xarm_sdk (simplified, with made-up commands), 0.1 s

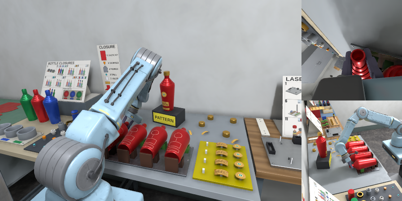R 593 171 53, -33 49 -81, -3 -86 -51, 27. Base. Camera -189 -294 500, 88 33 -34, 32 -94 -8
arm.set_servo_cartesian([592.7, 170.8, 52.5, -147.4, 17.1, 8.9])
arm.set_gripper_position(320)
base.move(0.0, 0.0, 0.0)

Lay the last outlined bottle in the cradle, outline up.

arm.set_servo_cartesian([592.4, 169.7, 51.1, -149.5, 17.6, 8.3])
arm.set_gripper_position(1)
base.move(0.0, -0.1, 0.0)
